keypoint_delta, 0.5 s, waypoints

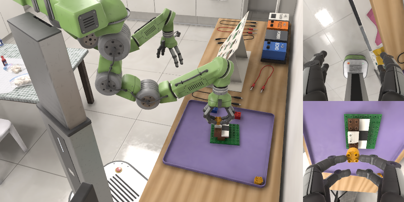R 202 947 971, -2 99 -17, 99 0 -17, 25, tips 18 -22 131, 18 20 130, -18 14 129, -18 -14 129. L 19 961 1520, 0 100 0, 68 0 -73, 126, tips 18 74 147, 18 -74 147, -18 -74 147, -18 74 147. Base. Camera 1068, -6 64 77, 100 9 0

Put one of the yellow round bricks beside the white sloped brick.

R500540497513500497484500500t500502499i500495498m500500500r500500500 L501500501500500499500500499
